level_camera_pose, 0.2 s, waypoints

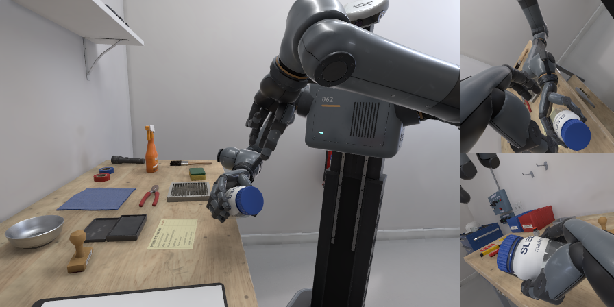R 26 225 473, 25 46 -85, -88 -26 -40, 47, tips 18 17 123, 27 84 125, 6 77 124, -15 75 120. L 64 84 462, -31 95 4, 4 5 -100, 78, tips 17 1 124, 28 -94 124, 6 -94 124, -13 -40 66. Camera 339, 0 21 98, 100 -2 0
R507556368525546415412474460047t500500500i500500500m500500500r500500500 L516521366469595504504505400078t500500500i500500500m500500500r500500500

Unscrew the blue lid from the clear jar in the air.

R506555368530539413412475459033t505535490i497471494m499496498r500499500 L516521366469595503460490409078
